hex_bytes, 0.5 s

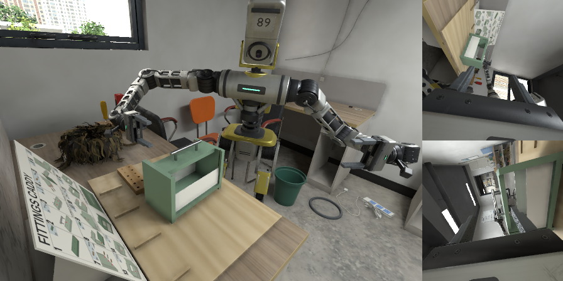R -209 318 693, 76 0 -65, 0 100 0, 79. L 468 302 591, -99 1 -12, 0 -100 -4, 78. Base. Camera 533, 3 43 90, 100 -6 0

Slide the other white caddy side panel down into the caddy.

7FE7527DE8008008004918008008008008008004AF800800800
